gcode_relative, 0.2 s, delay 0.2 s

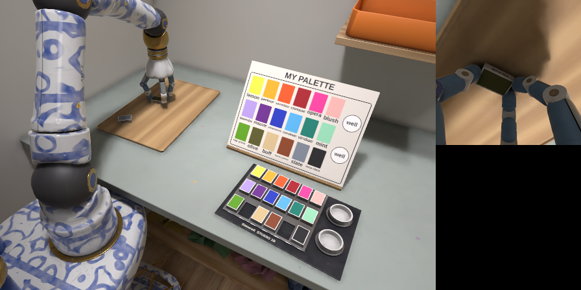R 536 66 23, 1 0 -100, 14 -99 1, 31, tips 0 -45 147, 11 7 147, -11 7 147. Base. Camera -199 -407 540, 72 26 -64, 37 -93 4

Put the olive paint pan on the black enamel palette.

G91 G1 X-0.8 Y-1.3 Z11.2 A0.0 B0.0 C0.0 S16.5
